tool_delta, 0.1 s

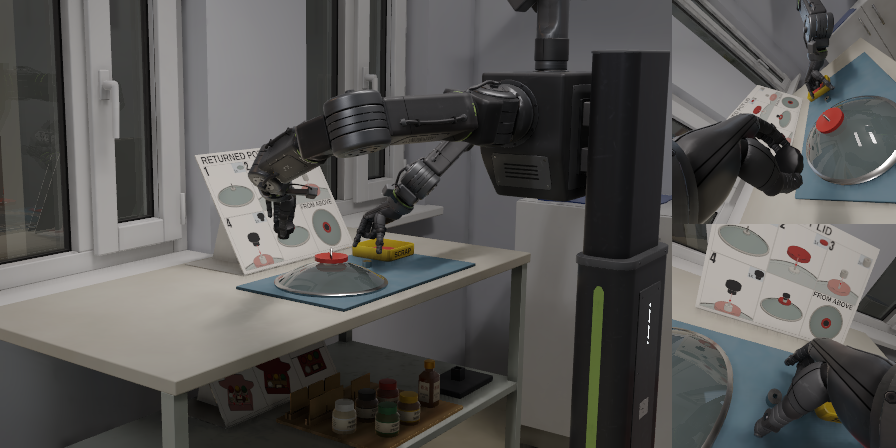R 74 436 2132, -29 94 -20, -59 -1 81, 54, tips 13 -7 104, 13 83 106, 5 37 62, -9 34 56, -18 33 50. L -100 338 1853, -5 94 34, -14 33 -93, 34, tips 13 -17 104, 18 -63 106, 3 -64 105, -10 -58 103, -23 -59 92. Base. Camera 494, 0 18 98, 100 0 0

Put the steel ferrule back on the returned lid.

R495502503500500500499t500500500i500502499m500500499r500500500l500500500 L500500500500500500485t501486497i499509499m500505499l500500500 B500500500
